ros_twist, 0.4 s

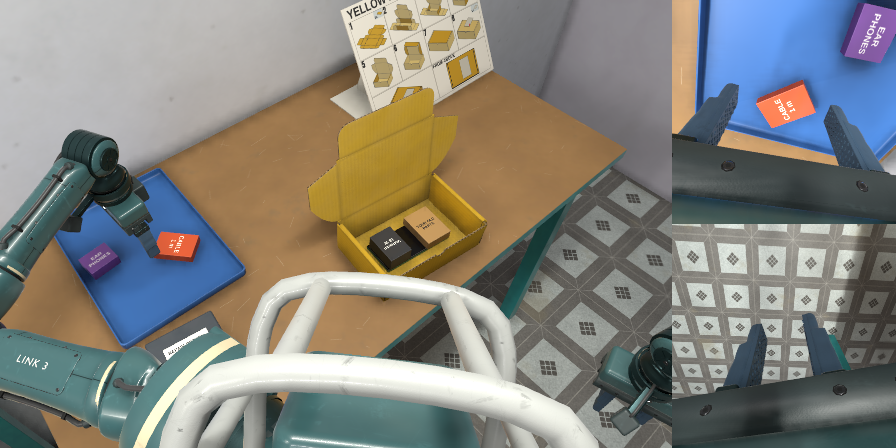R 430 -194 95, 2 0 -100, -2 100 0, 35. L 238 605 124, 5 -1 -100, 17 99 0, 82. Base. Camera -32 -23 879, 51 37 -78, 58 -82 -1

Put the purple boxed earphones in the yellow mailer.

right_twist: {linear: {x: 0.000, y: 0.000, z: 0.000}, angular: {x: 0.00, y: 0.00, z: 0.00}}
right_gripper: {position: 0.035}
left_twist: {linear: {x: -0.110, y: 0.215, z: -0.063}, angular: {x: 0.02, y: 0.11, z: 0.09}}
left_gripper: {position: 0.082}
cmd_vel: {linear: {x: 0.000, y: 0.000}, angular: {z: 0.000}}
